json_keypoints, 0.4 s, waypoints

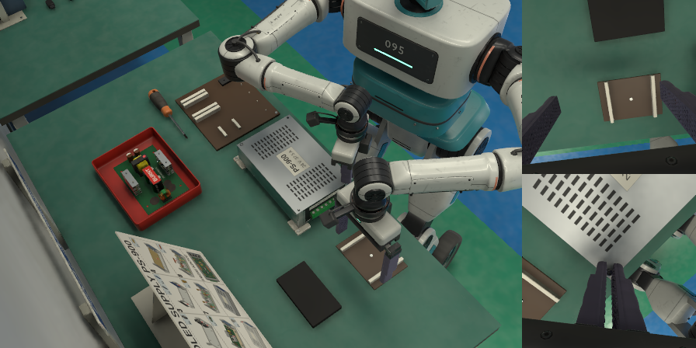R 337 23 83, 0 -1 -100, -95 -33 0, 8. L 519 191 167, 0 0 -100, -26 -97 0, 128. Base. Camera 1035 475 1267, -40 -43 -81, -65 75 -8
{"right": {"points": [337.2, 24.3, 203.4, 350.2, 27.9, 83.4, 324.0, 18.8, 83.5]}, "left": {"points": [519.0, 191.1, 287.2, 500.0, 119.6, 167.2, 537.9, 262.6, 167.2]}, "base": [0.0, 0.0, 0.000]}

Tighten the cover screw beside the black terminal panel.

{"right": {"points": [337.5, 24.7, 204.3, 345.5, 18.5, 84.4, 329.4, 30.4, 84.3]}, "left": {"points": [518.9, 191.2, 287.3, 500.0, 119.7, 167.3, 537.9, 262.7, 167.3]}}
